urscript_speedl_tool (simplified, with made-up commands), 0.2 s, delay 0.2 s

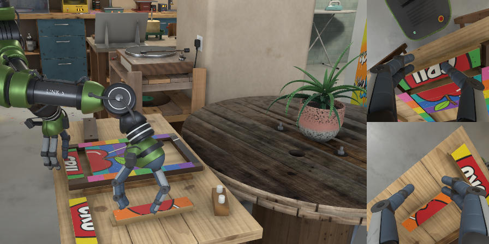R -86 491 760, -10 96 -27, -97 -4 22, 53, tips 0 -36 145, 12 34 147, -12 34 146. L -351 529 1047, 4 100 1, 16 -2 99, 52, tips 0 35 146, 12 -34 147, -12 -34 147. Base. Camera 1356, 1 36 93, 100 -3 0

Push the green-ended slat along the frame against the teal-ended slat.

right: speedl(in_tool([0.000, 0.000, 0.000, 0.00, 0.00, 0.00]), a=5)
right: rq_move(147)
right: set_thumb([0.000, 0.000, 0.000])
right: set_index([0.000, 0.000, 0.000])
right: set_middle([0.000, 0.000, 0.000])
left: speedl(in_tool([-0.045, 0.013, 0.029, -0.05, -0.04, -0.18]), a=5)
left: rq_move(149)
left: set_thumb([0.000, 0.000, 0.000])
left: set_index([0.000, 0.000, 0.000])
left: set_middle([0.000, 0.000, 0.000])
set_base([0.000, 0.000, 0.00])
